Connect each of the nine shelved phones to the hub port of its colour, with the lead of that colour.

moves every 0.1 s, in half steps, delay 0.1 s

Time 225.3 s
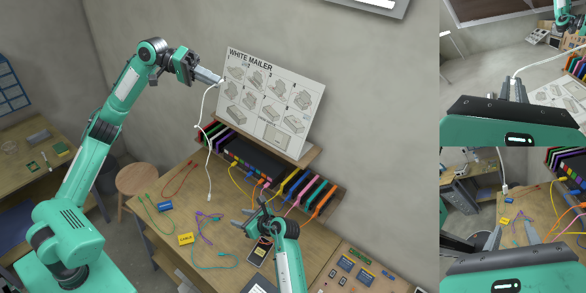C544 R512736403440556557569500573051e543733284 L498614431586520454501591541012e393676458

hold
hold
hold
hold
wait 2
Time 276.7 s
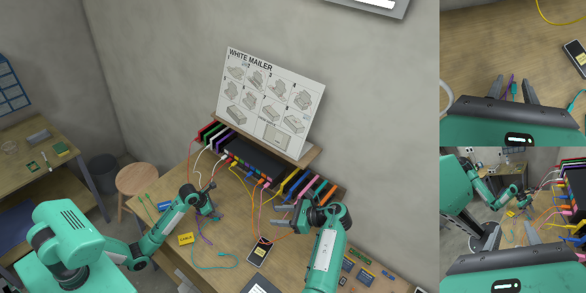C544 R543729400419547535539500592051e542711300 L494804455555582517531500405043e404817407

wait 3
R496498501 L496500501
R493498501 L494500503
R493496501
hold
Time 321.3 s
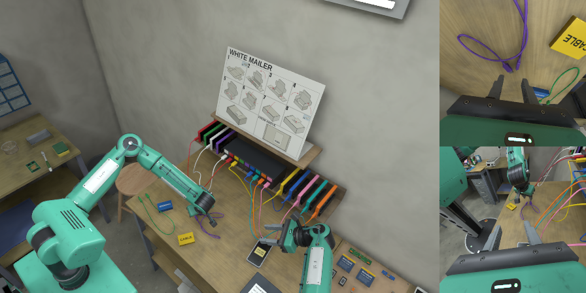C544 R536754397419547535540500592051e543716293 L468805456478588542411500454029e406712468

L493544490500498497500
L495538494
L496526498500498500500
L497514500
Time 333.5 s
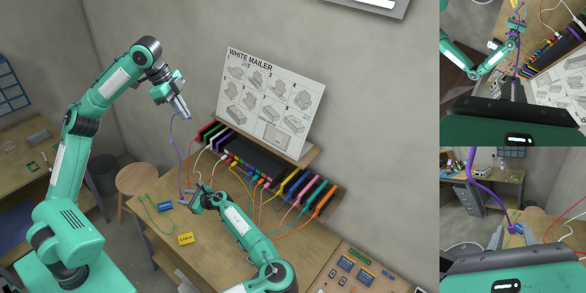C544 R456757443421541545542483589040e535713335 L472646435543589483535500594007e380661449

hold
hold
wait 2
R501500499
hold
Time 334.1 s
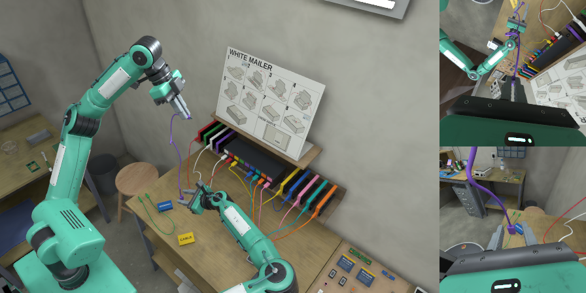C544 R456757443421541545542483589040e535713335 L472646435543589483535500594007e380661449

hold
hold
R497498497501510501500
R496498496503522503460
R496498496500524503500
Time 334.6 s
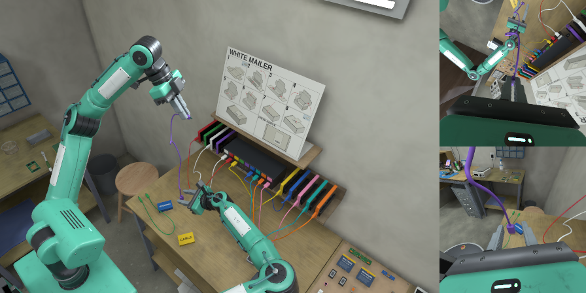C544 R456757443422541548545483588040e536713334 L472646435543589483535500594007e380661449

R496498496500520503500
hold
hold
hold
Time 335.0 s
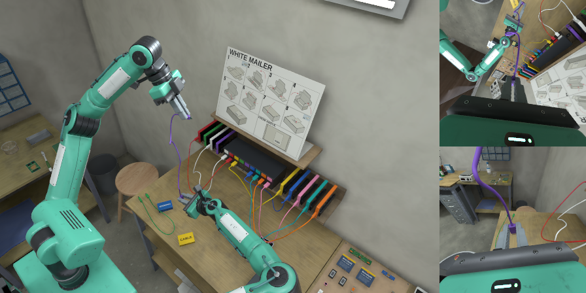C544 R456757442429539558557484581015e536710332 L472646434543589483535500594007e380661449

hold
hold
hold
hold
R501498499500500497500 L497506503500496500500
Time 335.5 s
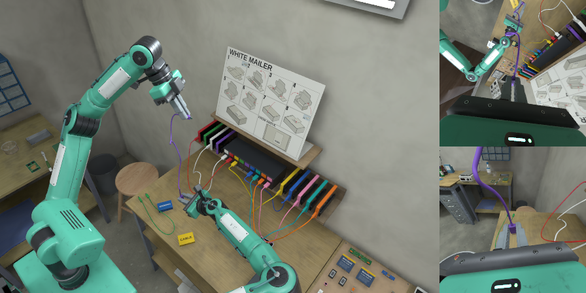C544 R456757442429539558557484581015e536710332 L472646434543589483535500594007e380661449

R506498500500496492500 L500516508500494500500
R513498502500492483500 L501532516500490500500
R520498503501488477500 L499546523500486500500
R525498506501484472500 L501556530500482500500e472522532
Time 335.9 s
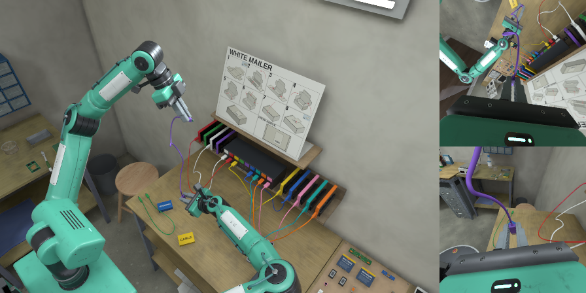C544 R458757443430545555552478583015e535707332 L473652437544589486529500596007e378663452

R528498506501482469500 L501562533500478500500
R530496505499482467500 L501566533500478500500
R531496504499482467500 L503566533500478500500
R532496505501482466500 L503566533500478500500
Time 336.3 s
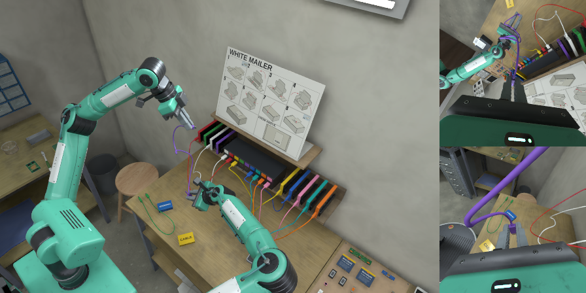C544 R465757444436561546534468589015e531697335 L473666445546589494513500599007e372668459

R532496505501482466500e471460519 L503566533500478500500e480524522
R532496505501482466500 L501564533500478500500e480520519
R532494505501482466500 L501564533500478500500e482522519
R532496505501482466500 L503566533500478500500
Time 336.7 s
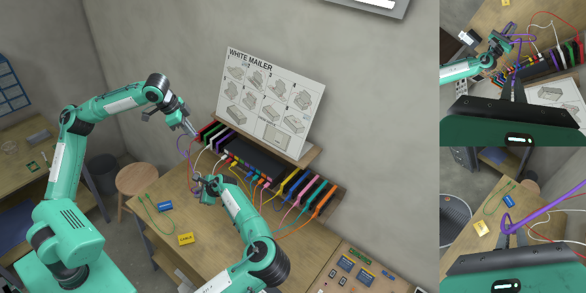C544 R473756446447576538512462592015e525688338 L474681453546589502496500600007e367673465

R535496505501484469500 L503566533500478500500
R535496505501484469500 L502564531500478500500
R535494505501482466500 L502564531500478500500e491520514
R534492507501482466500 L502566531500478500500e493518513
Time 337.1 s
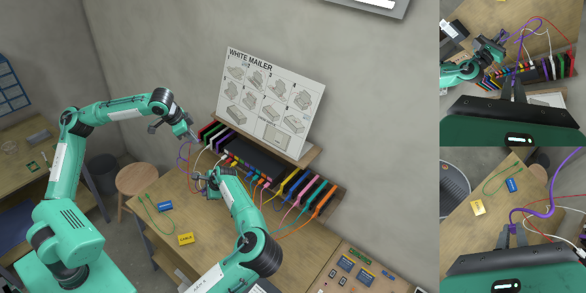C544 R481756447463587533490461592015e520682341 L475697460545589509479500598007e363678469

R534492507501482466500 L501566533500478500500e495520513
R535494505501482466500 L502564534500478500500
R535494505499482467500 L503566533500478500500
R537492507501482469500 L502566531500478500500
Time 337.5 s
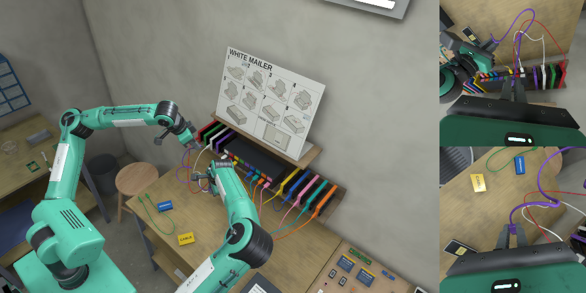C544 R488755449482594529467466588015e513677345 L475712468543589517462500593007e362682471

R535490508502482468500 L502566531500478500500
R537492507501482466500 L502564531500478500500e507516507
R535492505501482466500 L502564531500478500500e510514507
R534490507502482468500e491498511 L502564531501478499500e511518509
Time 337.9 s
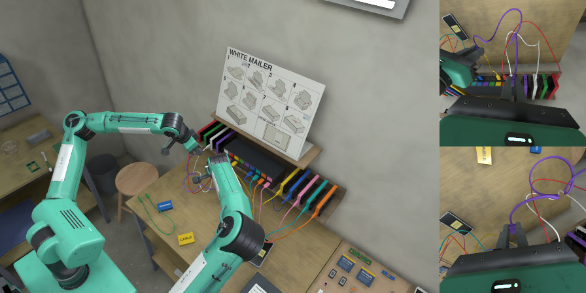C544 R497753451502596528448477582015e508673347 L476727476539589524447500585007e362687474

R535490508502482468500e494504511 L502566531501478499500
R538490508499482467500e495506513 L505564531500478500500
R537488510501484469500e500508511 L506560533500480500500
R536492515501486475500e500512514 L510550534500484500500
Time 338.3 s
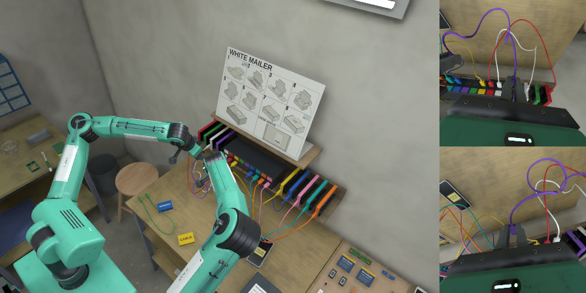C544 R505751454521593530433491574015e506672349 L477742484535589530434500575007e364691476

R536494521501490480500 L516538534500486500500
R537494528500494489500 L526518536
R537496534 L533508538501496501500
R536498535501500499500 L533502535
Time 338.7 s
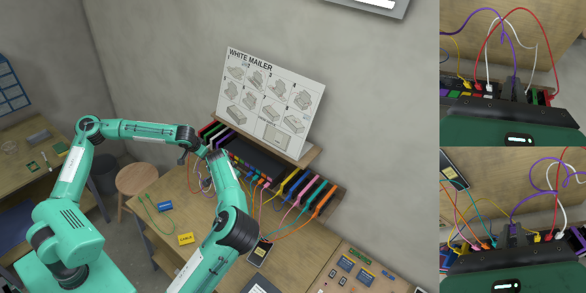C544 R513750460531590532427500569015e505674352 L481750492532589533428500569007e369695477

R532498531 L530498529501500499500
R522496520501500499500 L522494520
R511496512 L514494512e521502496
R504498504 L506496503
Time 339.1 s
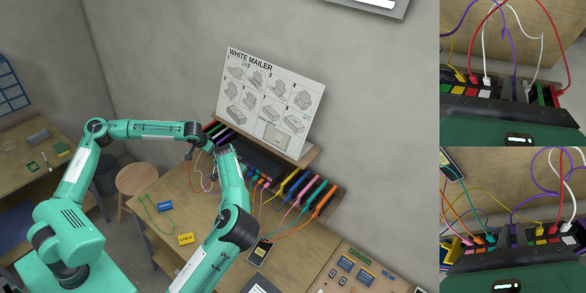C544 R520750466531589532428500569015e506679357 L487750499531589533427500569007e376697476

R501498499
hold
hold
hold
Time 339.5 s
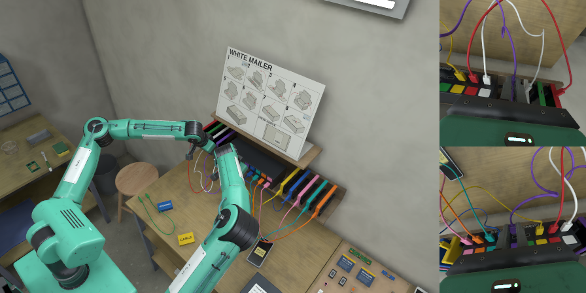C544 R520750466531589533427500569015e506680358 L488750499532589533427500569007e377697476

hold
L500496497
R500496497 L502496496
L502496496
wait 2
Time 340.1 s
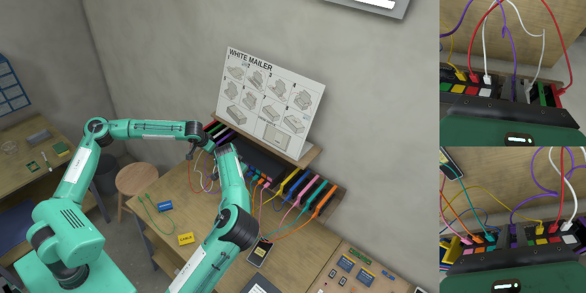C544 R520750466531589533427500569015e506680358 L488750499532589533427500569007e377697476

R506492503
R511488509
R511492509
R508498506
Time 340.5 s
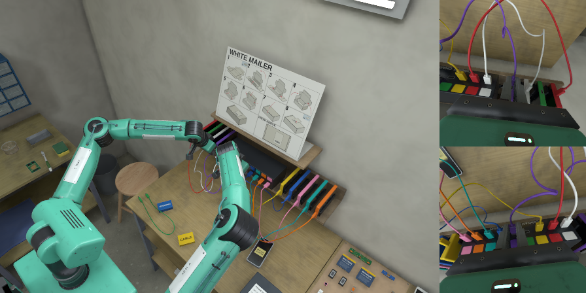C544 R522749468531589533427500569015e506681358 L488750499532589533427500569007e377697476

R507502504
R507506504
R507510504
R507514502
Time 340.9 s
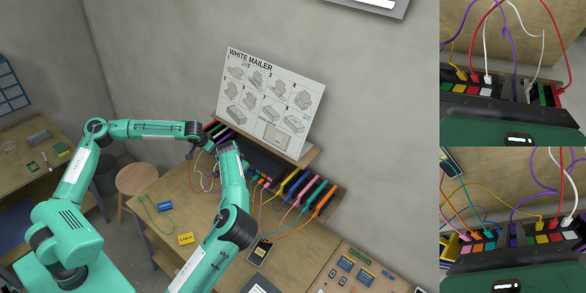C544 R522749468531589532428500569015e506682359 L488750499532589534427500569007e377697476

R507510502
hold
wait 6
R508504503
R510500507
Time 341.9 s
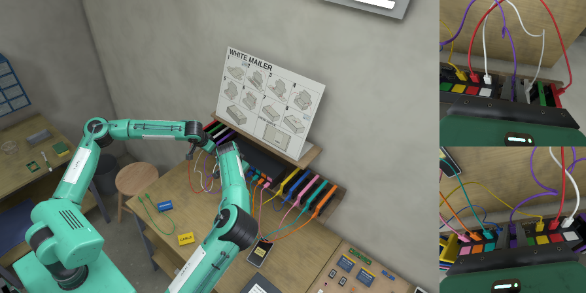C544 R522749468531589533427500569015e506682359 L488750499532589534427500569007e377697476

R515500513
R517498515
R517500515
R513500507
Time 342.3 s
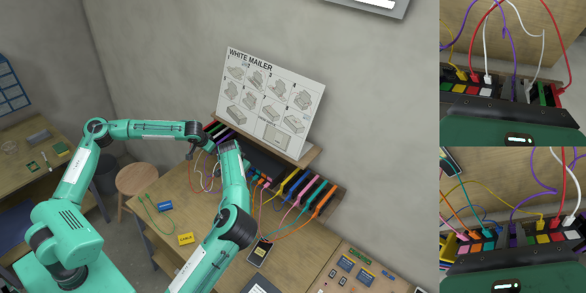C544 R523749470530590531427500569015e506684361 L488750499532589534427500569007e377697476

R510500505
R508500503
hold
hold
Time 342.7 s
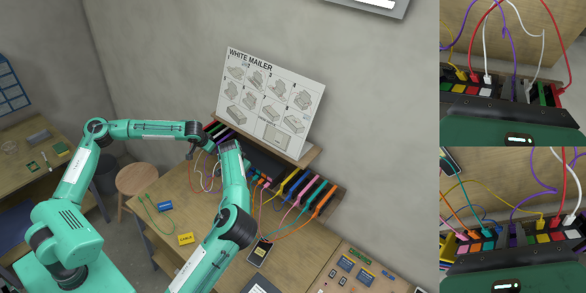C544 R523749470530590531428500569015e506684361 L488750499532589534427500569007e377697476

L505496509
L511496517499498501500
L512498513
L510500507
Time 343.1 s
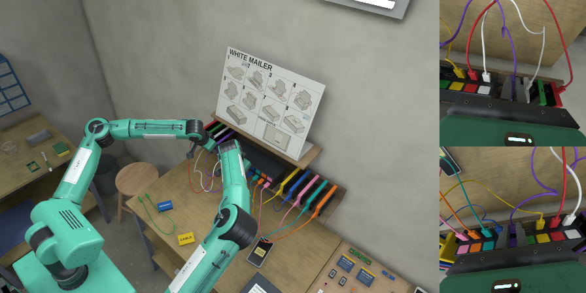C544 R523749470530590531428500569015e506684361 L489749501531589533427500568007e379698476

L505502506501500499500
R507500504 L505506506
L505508506
L505512506
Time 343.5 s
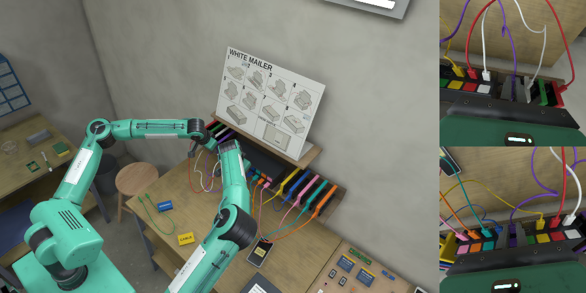C544 R523749470530590532428500569015e506684361 L490749501531589533427500568007e380698475

L504510504
hold
hold
L505504506
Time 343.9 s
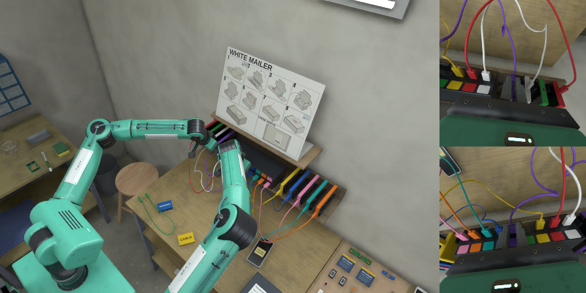C544 R523749470530590532428500569015e506684361 L490750502531589534427500568007e380698476

L508500509
L512498513
L514498515
L514500515
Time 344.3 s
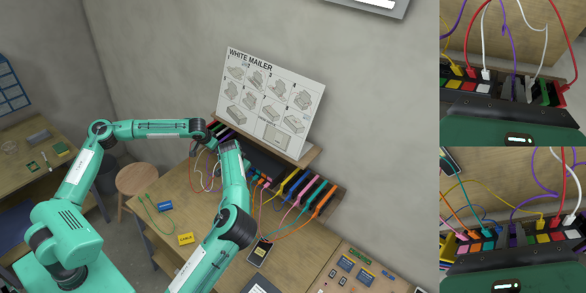C544 R523749470530590532428500569015e506684361 L491750503530590532427500568007e381699475

hold
L511500512
L508500509
hold
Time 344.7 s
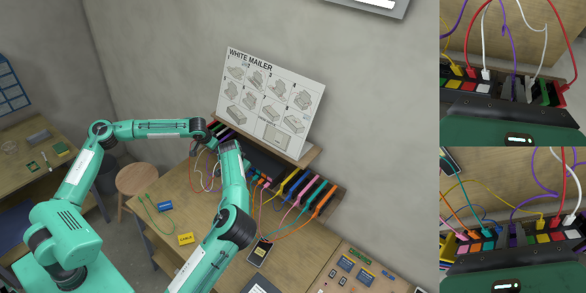C544 R523749470531590532428500569015e506685361 L491750503530590532427500568007e382699475

hold
R503500500500500500500 L503500500500500500500
hold
hold
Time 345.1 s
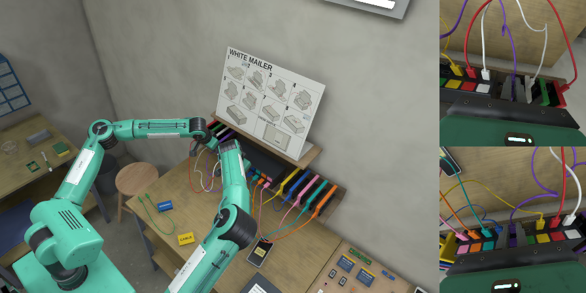C544 R523749470530590531428500569015e506684361 L491750503529590532426500568007e382699475

L503500500
R500500497500500500500 L500498497500500500500
hold
hold
hold
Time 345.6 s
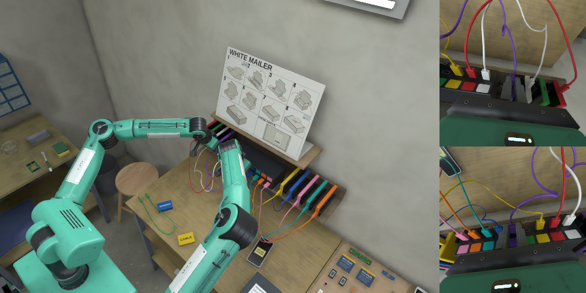C544 R523749470530590531428501569015e506684361 L491750503529590532426500568007e381699475

R500498497
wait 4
R501498499501500499510 L500498500501500499510
R504500502501500499506 L505500506503500497508
R506500503503500500500 L507500507503500497500
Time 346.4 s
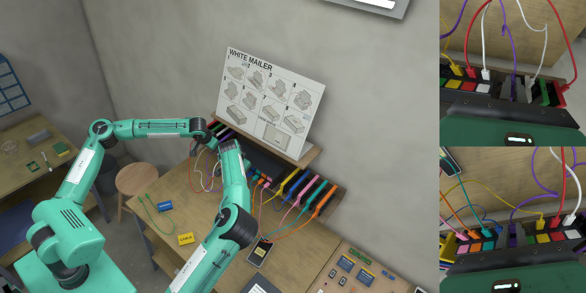C544 R523749470531590531428501569021e506683361 L491750503530590532426500568017e381699475

hold
R500500497501500499500
R496498496 L499498496
R495496494 L495496494
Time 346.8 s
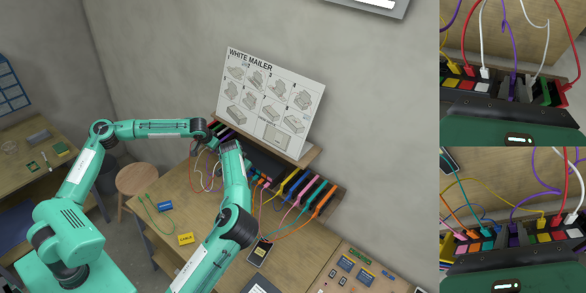C544 R524750471531589532428500569021e506684361 L492750504531589533426500568015e381699475

R495494491 L493494493
R493486490 L492486488
R489476486 L488476484
R481468477 L481468477
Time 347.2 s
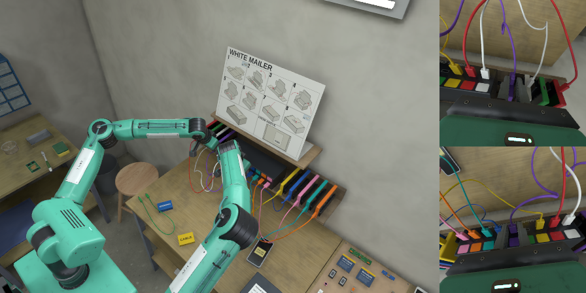C544 R523748470531589532428500569021e506682360 L491749503531589533426500568015e380698475

R473462468 L471462467
R463460458 L462460456500502500500e468476498
R452466446500502503500 L451466448e458476499
R451474442500504506500 L444478446500504506527e458484502
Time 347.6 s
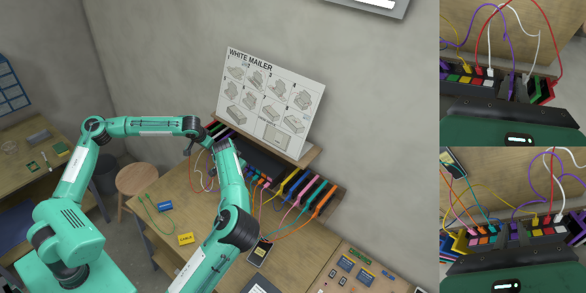C544 R517741463531589533428500569021e506675354 L485742496531589533427500568015e374694475

R453486445498508510500 L443494455500510508500e462494503
R462498451498512518500 L450512467500518514500e467504506
R471508461499516525500 L455526482498524518500e480510508
R480514467499520528500 L459532492498526521500
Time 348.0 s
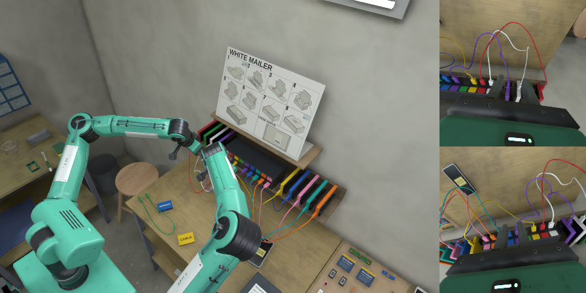C544 R507738452526592531432495573021e506669345 L472740487528591531433496574042e364692476

R481516468498520530500 L460536496499528523500
R481514471498522530500 L459534497499530523500
R481514471499522531500e523516484 L458534496499530525500
R480514470499520531500 L458534496501528524500
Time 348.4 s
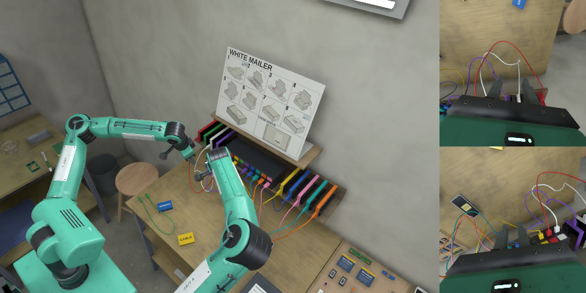C544 R502741445510596527447482583021e512671340 L463748486519595525452487587042e359695478

R482514470501520530500 L459534497499528523500
R482514473501522530500 L460534499499530523500
R482514473498522530500 L460534499499530523500
R481514471498520530500 L459534497499528523500e497506503
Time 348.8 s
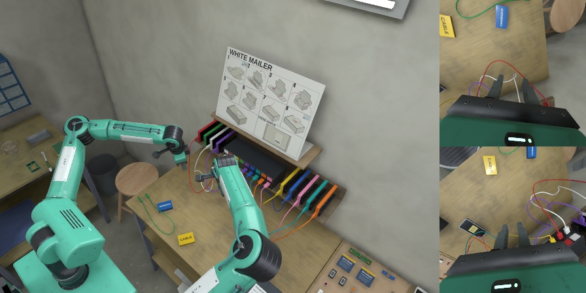C544 R498745439492596527467472590021e518674334 L454756486507597522476481595042e357698479

R481512471499522531500 L459536497499528523500
R482512470499522531530 L459534497499528523500
R482512473501520530500 L458534499499528523500
R482512473501520530500 L459532500501530524500
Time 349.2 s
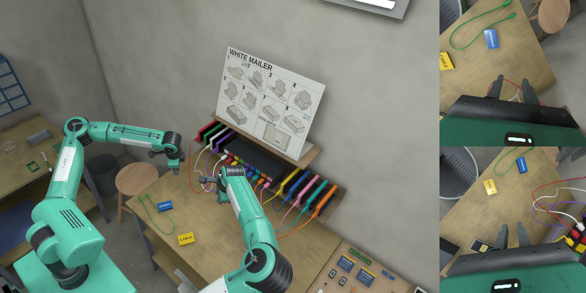C544 R494748433474592529490468594029e524679328 L445764486495598521501479598042e355700480

R484512474498522530500 L459532500499530523500
R484510474498522530500e521524472 L459532500499528523500
R481510474501520530500e521526469 L459532500499528523500
R481510474501520530500 L459532500499528523500
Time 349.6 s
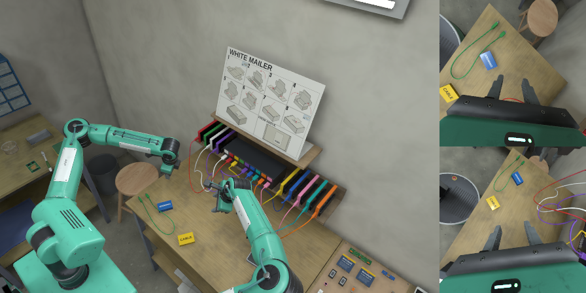C544 R491751428459585534513469594051e529685320 L436772486483596523527482595042e353702481

R484512474499522531500 L459534500499530523500e501504501
R484510474498522530500 L459532500499530523500
R485510473499520528500 L459530500501528521500
R484510474501520530500 L459532500502528523500
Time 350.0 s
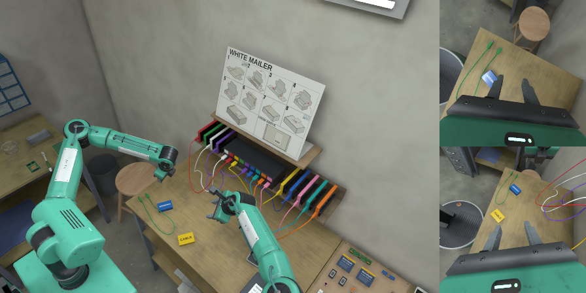C544 R487754423447574541535475590051e534691312 L427780487472592527550490586042e352704481

R485510476499522531500 L460532502504526524500
R485510476499522531500 L460532505508524523500
R485508476501520530500 L460530505515520522500
R485508476499520528500 L460528505519516523500
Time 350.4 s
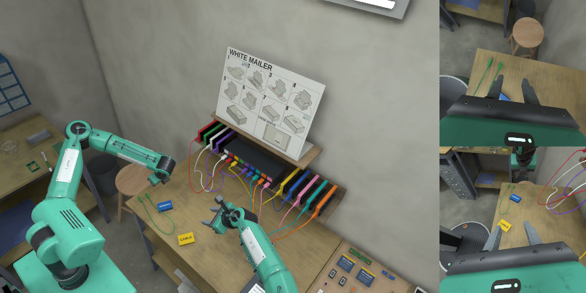C544 R483756418439561551555486583051e538699302 L418787488463585537568498573042e352706482

R488508478499518525500 L460528505523514525500e531502501
R491506484499514520500 L462530506525514521500e535504500
R493504487500510511500 L464530506524514519500
R496502493500504506500 L469532505519512518500
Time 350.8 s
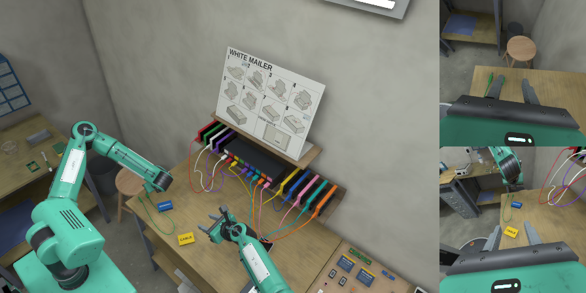C544 R481758413436549559567498574051e541707295 L409794489455570555577499564042e357707482

L474534502515508513500
L486530500510504507500
R497498497500500500500 L494522500504502504500
R497498497 L497512500501500501500
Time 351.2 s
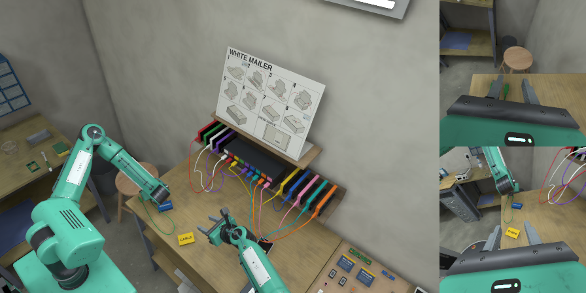C544 R481759413436547560568500573051e541708294 L404802490452558566581500559042e363711483

hold
L499500499
hold
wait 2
L496512496500500500477
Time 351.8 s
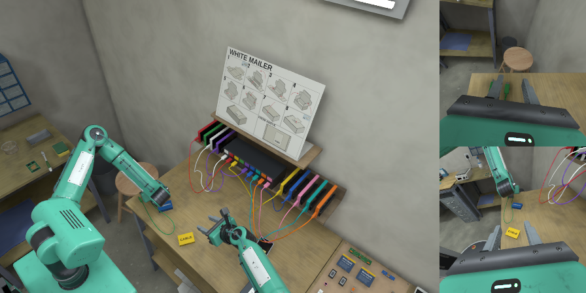C544 R481759413436547560568500573051e541708294 L404804490452557566581500559042e364712483

L495526491
L493538490500502500500
L493544493
L496538496
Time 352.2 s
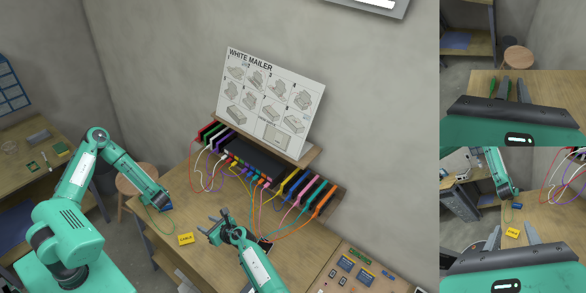C544 R481759413436547560568500573051e541708294 L403809489452557567581500558019e366716483

L497526497
L497512497e510506499
Le507498499
hold
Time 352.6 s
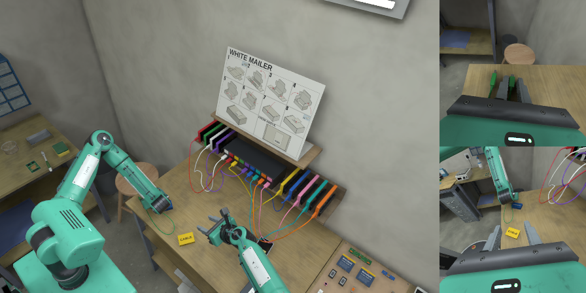C544 R481759412436547560568500573051e541708294 L403815488452557567581500558019e368719483

hold
L499504499499500499481
L499502499
hold
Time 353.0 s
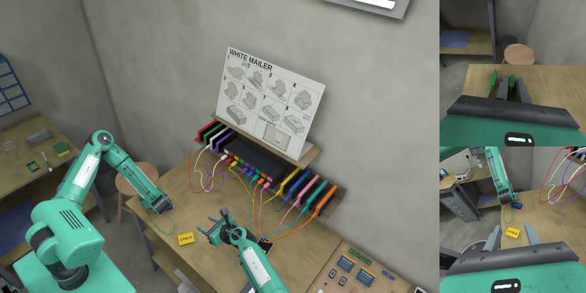C544 R481759412436547560568500573051e541708294 L403815488452557567581500558016e369719483

L500500500
L500494500
L500486500
L499470499
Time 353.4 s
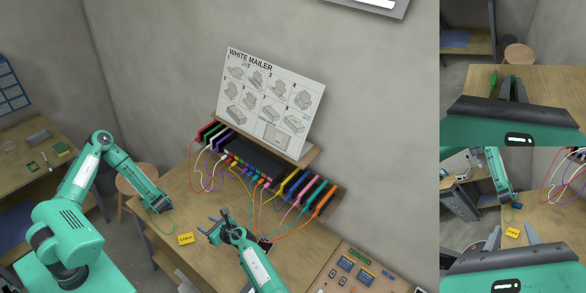C544 R481759413436547560568500573051e541708294 L403814488452557567581500558012e368719483

L497462497
L499474499
hold
hold
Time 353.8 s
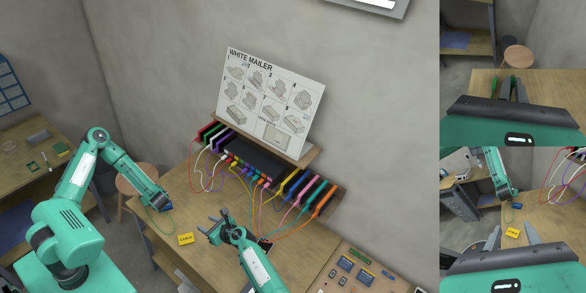C544 R481759412436547560568500573051e541708293 L403808488453558567581500558012e366715483

hold
hold
hold
L499488499
L500474497
